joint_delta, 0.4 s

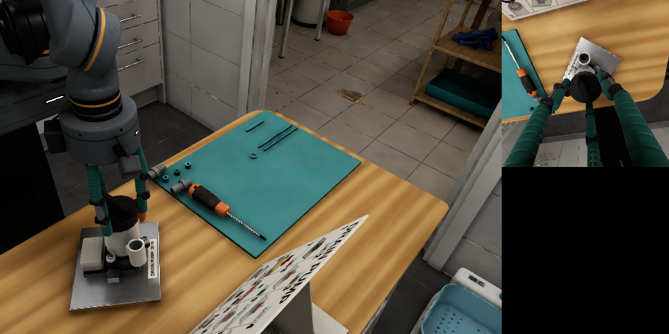R joints -42 54 14 133 -9 38 126, 432 50 151, 0 0 -100, 53 -85 0, 64. Torso joints 776. Base. Camera 880 -180 672, -47 60 -65, 74 67 8

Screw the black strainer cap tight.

R500500499501500499500511
